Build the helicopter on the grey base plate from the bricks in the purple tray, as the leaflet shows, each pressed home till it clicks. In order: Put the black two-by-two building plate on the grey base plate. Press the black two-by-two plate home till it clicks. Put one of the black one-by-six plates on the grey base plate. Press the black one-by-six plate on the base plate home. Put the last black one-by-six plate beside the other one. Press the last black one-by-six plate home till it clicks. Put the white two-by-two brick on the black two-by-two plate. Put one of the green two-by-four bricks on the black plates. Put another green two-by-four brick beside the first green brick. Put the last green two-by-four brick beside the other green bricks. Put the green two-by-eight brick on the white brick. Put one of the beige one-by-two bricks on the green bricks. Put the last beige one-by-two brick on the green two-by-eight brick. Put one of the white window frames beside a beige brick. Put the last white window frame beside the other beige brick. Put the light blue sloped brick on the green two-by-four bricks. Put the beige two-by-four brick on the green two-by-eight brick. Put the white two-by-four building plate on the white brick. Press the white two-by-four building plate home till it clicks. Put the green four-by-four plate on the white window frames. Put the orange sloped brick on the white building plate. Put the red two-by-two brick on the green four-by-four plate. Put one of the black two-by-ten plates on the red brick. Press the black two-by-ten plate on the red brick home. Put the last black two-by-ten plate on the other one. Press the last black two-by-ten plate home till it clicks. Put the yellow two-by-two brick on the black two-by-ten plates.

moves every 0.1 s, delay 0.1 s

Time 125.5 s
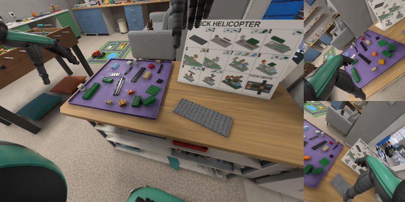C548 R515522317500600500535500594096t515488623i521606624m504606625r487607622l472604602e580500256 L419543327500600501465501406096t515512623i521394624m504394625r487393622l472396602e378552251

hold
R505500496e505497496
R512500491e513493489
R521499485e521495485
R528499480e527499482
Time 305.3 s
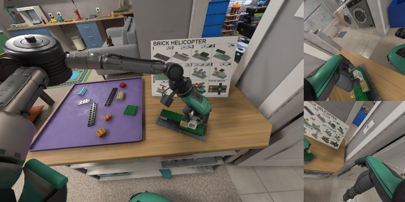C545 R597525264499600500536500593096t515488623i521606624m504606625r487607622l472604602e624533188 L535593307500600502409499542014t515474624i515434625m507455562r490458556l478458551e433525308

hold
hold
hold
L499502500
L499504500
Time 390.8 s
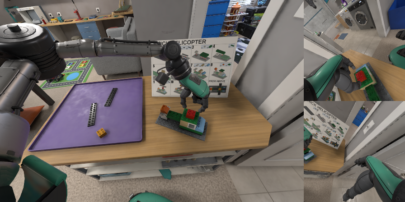C545 R597525264499600500536500593096t515488623i521606624m504606625r487607622l472604602e624533188 L533582315502600501410501544027t515482624i515423626m506457574r490460566l479461560e432519307

Lt500523501i500480500
Lt500526498i500476497
hold
Li501491498
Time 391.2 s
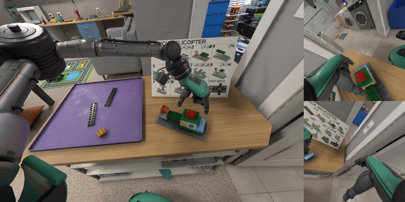C545 R597525264499600500536500593096t515488623i521606624m504606625r487607622l472604602e624533188 L533582315502600501410501544063t515506625i515400625m506457574r490460566l479461560e432519307

hold
hold
L491498501500498500500t501494501i500502501
L481496503500496500500t500489501i499508501
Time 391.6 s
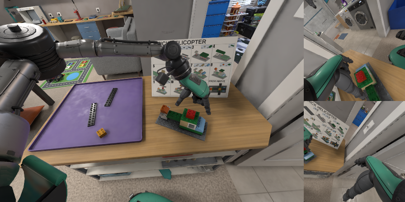C545 R597525264499600500536500593096t515488623i521606624m504606625r487607622l472604602e624533188 L533582315502600501410501544071t515511623i516394624m506457574r490460566l479461560e432520307

L470498506500495500500t500486500i499511501
L461502507499494500500t500488496i500512501e464502488
L453505509499492500500t500489490i500513492e458503483
L448507510500491500500t501488484i500513487e454506478
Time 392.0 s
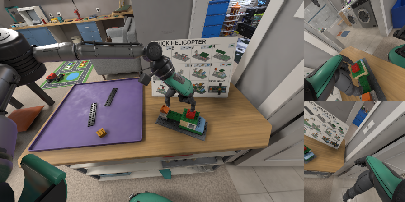C545 R597525264499600500536500593096t515488623i521606624m504606625r487607622l472604602e624533188 L519582317502600501407502536048t515495622i515408625m506457574r490460566l479461560e420520304

L446508511500491501500t501491486i501512483e455510475
L445508510499491501500i501505491e458512472
L446508511499491501500t500497497i501503495e460512469
L446507511500491501500t500499500i500501499e465513468
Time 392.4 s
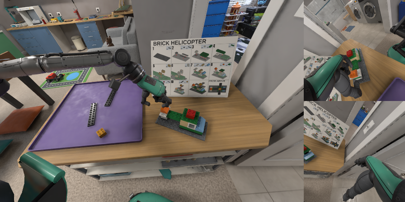C545 R597525264499600500536500593096t515488623i521606624m504606625r487607622l472604602e624533188 L492586323502600501402502521029t516484607i516422609m506457574r490460566l479461560e397525289

L446508511500491501500t500493499i501507497m500500498r500499498l500500498e469514467
L445508511499492501500t500499499i500502499m500500501r500499500l500500499
L445508511499492501500i500499500m500500501r500500501
L446508511500491501500i500497501l500500501
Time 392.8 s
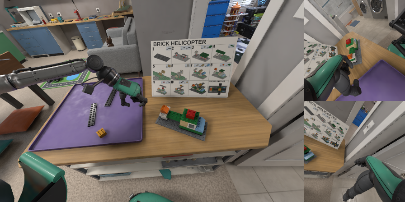C545 R597525264499600500536500593096t515488623i521606624m504606625r487607622l472604602e624533188 L472589327501600500400501510024t516480606i517426607m506457574r490459565l479461559e387530278

L446508511500491501500t500501500
L445508511500491501500
L445508512500491501500
L446508512499491501500e494511478
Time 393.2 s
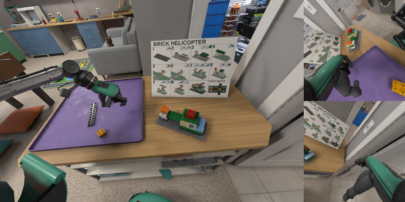C545 R597525264499600500536500593096t515488623i521606624m504606625r487607622l472604602e624533188 L445593332501600501400501494027t516482606i517424608m506457574r490460566l479461560e379536262

L446508511499491500500e494510481
L447508511500491500500e496507485
L448512510500491501500
L453515510500492501500
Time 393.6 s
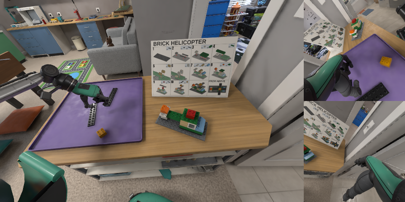C545 R597525264499600500536500593096t515488623i521606624m504606625r487607622l472604602e624533188 L425596336501600500402501482027t516482606i517424608m506456574r490460566l479461560e377539256

L464520507500494501500
L476523505500496501500
L488521503
L497516501
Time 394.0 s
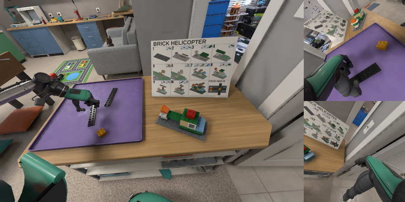C545 R597525264499600500536500593096t515488623i521606624m504606625r487607622l472604602e624533188 L411605339501600500403501474027t516482606i517424608m506456574r490460566l479461560e377539255

L500508500
hold
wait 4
L501499500
hold
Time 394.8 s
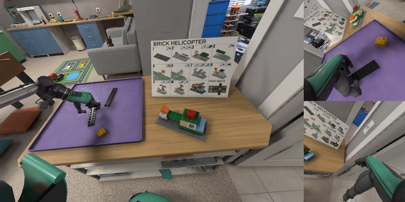C545 R597525264499600500536500593096t515488623i521606624m504606625r487607622l472604602e624533188 L410608339500600500403500474027t516482606i517424608m506456574r490460566l479461560e377539256

hold
hold
L499504499
L499508499
L499511500
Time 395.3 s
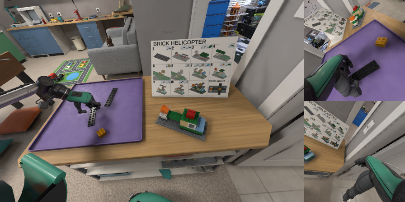C545 R597525264499600500536500593096t515488623i521606624m504606625r487607622l472604602e624533188 L410608339500600500403500474027t516482606i517424608m506456574r490460566l479461560e377539256

L499513500
L500511499
L500507500
L500503500
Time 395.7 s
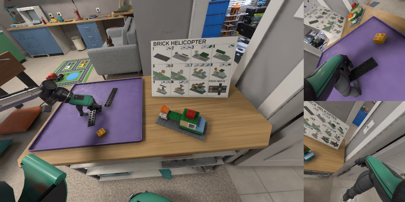C545 R597525264499600500536500593096t515488623i521606624m504606625r487607622l472604602e624533188 L410613339500600500403500474027t516482606i517424608m506456574r490460566l479461560e377539258

L500502500500500501500
hold
Lt500496500i500504500
L499502499i500504501
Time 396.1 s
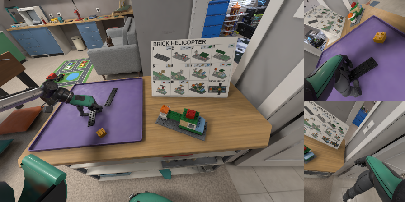C545 R597525264499600500536500593096t515488623i521606624m504606625r487607622l472604602e624533188 L410614339500600500403500475026t516482606i517425607m506456574r490460566l479461560e377538258

Li500504501
Lt500498500i500504501
Lt501498500i501504501
Li501504501
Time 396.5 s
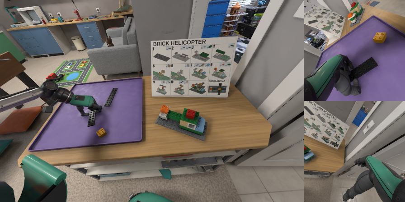C545 R597525264499600500536500593096t515488623i521606624m504606625r487607622l472604602e623533188 L410614339500600500403500475020t516478606i517429607m506456574r490460566l479461560e377538258

Lt501497500i501504501
Li500504501
Lt500499500i500501500
Lt500495498i500505498m500500497r500500498l500499498
Lt500491497i501508496r500500497l501500497
Lt500490497i501509496m500500497l501500497
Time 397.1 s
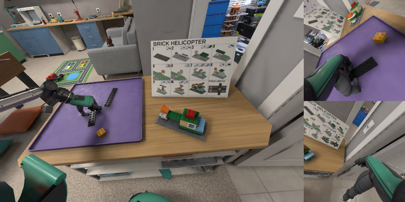C545 R597525264499600500536500593096t515488623i521606624m504606625r487607622l472604602e623533188 L410614339500600500403500475016t517476606i518433607m506456574r490460566l479461559e377538258

Lt501489497i502511496m500500497r500500497l501500497
Lm500500497r500500497
Lm500500497l500500498
Lm500500497r500500497l500500498
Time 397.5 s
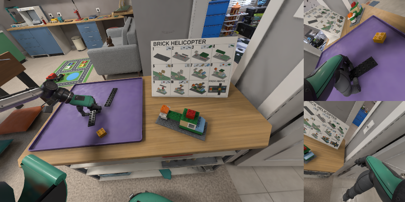C545 R597525264499600500536500593096t515488623i521606624m504606625r487607622l472604602e623533188 L410614339500600500403500475015t517475606i517433607m506456569r491460562l479461555e377538258

hold
L500497500m500500497r500500497l500499498
L500488500
L504476499m500500497r499499498l500499498
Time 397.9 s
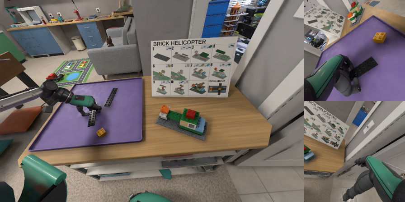C545 R597525264499600500536500593096t515488623i521606624m504606625r487607622l472604602e624533188 L410614339499600500403500474015t517475607i518433607m506456566r491460559l479460553e377538258

L511468498500498500500
L524469495500495500500
L537475493500492500500m500499499r500499499l500499499
L547481491500491500500e499503492
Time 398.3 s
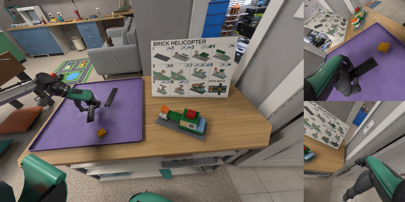C545 R597525264499600500536500593096t515488623i521606624m504606625r487607622l472604602e624533188 L415602338500600500404500471015t517475607i518433607m506456563r490459557l479459551e376539254

L551487490499490500500
L553490489499489499500t500489495r500498499
L553491489500489499500
L553491489500490499500
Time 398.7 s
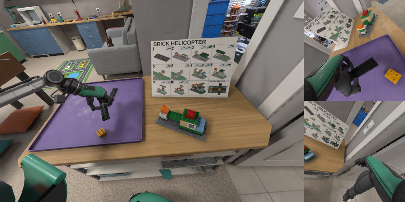C545 R597525264499600500536500593096t515488623i521606624m504606625r487607622l472604602e624533188 L437596334499600499410499457016t517475607i518433607m506455563r490458556l478458551e376539252

L553492489500490500500
L552491489500489500500
L552491489500489499500
L553491490500489499500
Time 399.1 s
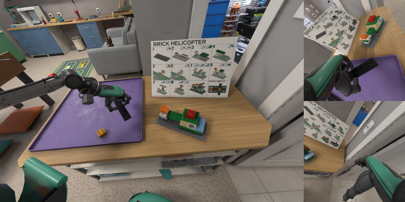C545 R597525264499600500536500593096t515488623i521606624m504606625r487607622l472604602e624533188 L459592329499600500417499444016t517475607i518433607m506455563r490457556l478458551e378536260

L553492490500489500500
L552491490500489500500
L552492489500489500500e531484546
L552491489500489500500e538482546
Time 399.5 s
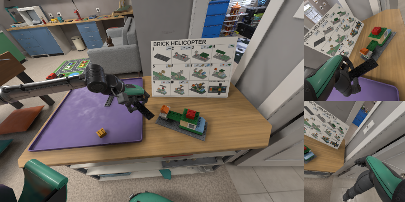C545 R597525264499600500536500593096t515488623i521606624m504606625r487607622l472604602e624533188 L482589325500600500427499432016t517475607i518433608m506455563r490457556l478458551e386532277

L552491491500488500500e545484545
L552492490500488499500e550485541
L552492490501489499500
L551491490501490500500
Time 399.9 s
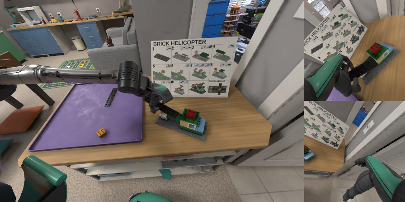C545 R597525264499600500536500593096t515488623i521606624m504606625r487607622l472604602e624533188 L505585321500600499439499420016t517475607i518433608m506455563r490457556l478458551e405525296

L550493490500490500500
L544496491500491500500e554492517
L536501492500493500500e545496511
L524506495500495499500e530501506
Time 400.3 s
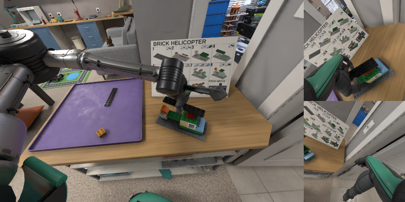C545 R597525264499600500536500593096t515488623i521606624m504606625r487607622l472604602e623533189 L528583316500600499453499412016t517475607i518433608m506455563r490457556l478458551e434521308

L511511498e514505503
L502509500e504504501
L499505499e502502500
L500501499501500500500
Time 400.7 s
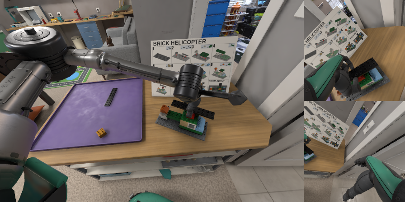C545 R597525264499600500536500593096t515488623i521606624m504606625r487607622l472604602e624533189 L533586315501600499456499410016t517475607i518433608m506455563r490457556l478458551e438522309

hold
hold
hold
hold
L499500501
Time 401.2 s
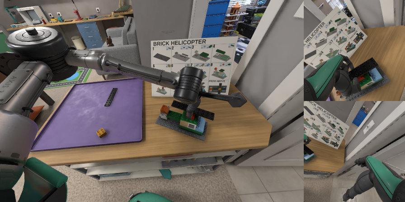C545 R597525264499600500536500593096t515488623i521606624m504606625r487607622l472604602e624533188 L533586315501600500456500410016t517475607i518433608m506455563r490457556l478458551e438522309

hold
L499500500
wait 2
L501501497
L502503496
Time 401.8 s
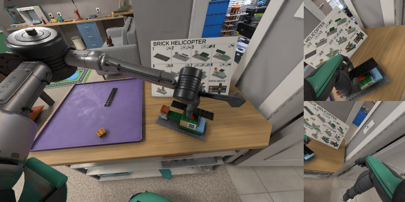C545 R597525264499600500536500593096t515488623i521606624m504606625r487607622l472604602e624533188 L533587315501600500456500410016t517475607i518433608m506455563r490457556l478458551e438522309

L501505497500501501500
L500506500
L499504502501501500500
L499502502
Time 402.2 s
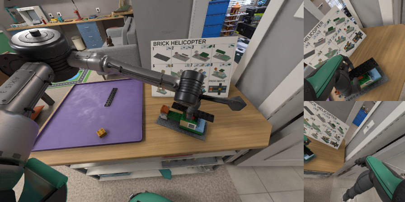C545 R597525264499600500536500593096t515488623i521606624m504606625r487607622l472604602e624533188 L533589314500600500455500411016t517475607i518433608m506455563r490457556l478458551e439523309

L500501501
L500501500
L500501500
hold
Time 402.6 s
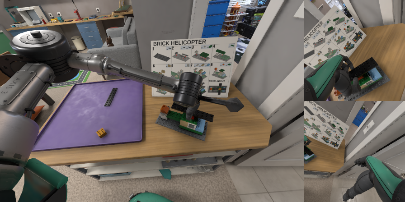C545 R597525264499600500536500593096t515488623i521606624m504606625r487607622l472604602e624533188 L533589315500600501455501411016t517475607i518433608m506455563r490457556l478458551e439523309

hold
L500499500t500492497i501509497
Lt500497499i500503499
Lt500501500i500499500
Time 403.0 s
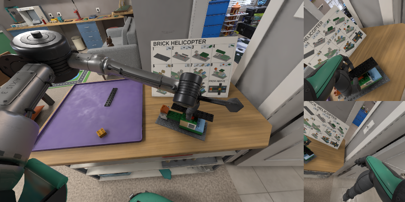C545 R597525264499600500536500593096t515488623i521606624m504606625r487607622l472604602e624533188 L533590315500600501455501411016t517475607i518433608m506455563r490457556l478458551e439523309

Lt500502500
Lt500503500i500498500
L500499500
Lt500501500i500499500
Lt500502500i500497500m500501504r500501502l500501501
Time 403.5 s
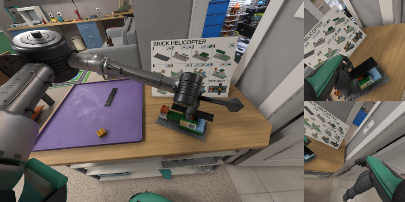C545 R597525264499600500536500593096t515488623i521606624m504606625r487607622l472604602e624533188 L533589315500600501455501411020t517478607i517431608m506455563r490457556l478458551e439523309

L500497500t500501500m500500506r500502506l500502505
L500494500t500496500i500503500m500501511r500502510l501502509
L499492500t501490500i501510500
L499493500499499500500t501488499i501512500
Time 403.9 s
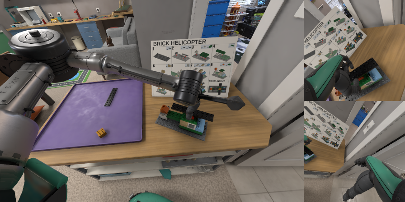C545 R597525264499600500536500593096t515488623i521606624m504606625r487607622l472604602e624533188 L533588315500600501454501411018t517477607i517430608m506457571r490460563l479461557e438523309

L499495500t500490500i500505500l500500501
Lt500494500i500504500
Lt499505500i500502499
L500501500t500504498i501507497m500500498r500500498l500500498
